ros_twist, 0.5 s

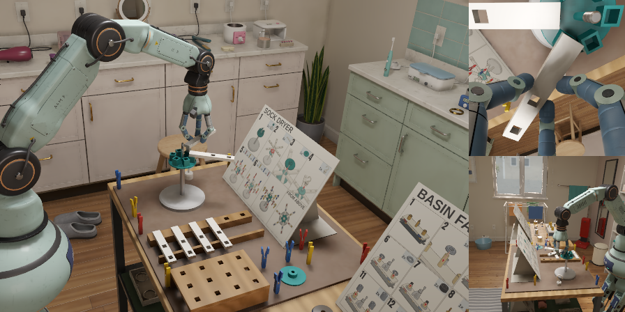R 552 173 206, -1 -3 -100, -50 87 -2, 26, tips 0 -24 147, 16 10 146, -18 10 146. Base. Camera 5 -1126 910, 41 78 -48, 90 -44 6

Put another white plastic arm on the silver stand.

twist: {linear: {x: -0.002, y: -0.001, z: -0.033}, angular: {x: 0.00, y: 0.00, z: 0.00}}
gripper: {position: 0.011}
thumb: {thumb_x: 0.000, thumb_y: 0.000, thumb_z: 0.000}
index: {index_x: 0.000, index_y: 0.000, index_z: 0.000}
middle: {middle_x: 0.000, middle_y: 0.000, middle_z: 0.000}
cmd_vel: {linear: {x: 0.000, y: 0.000}, angular: {z: 0.000}}
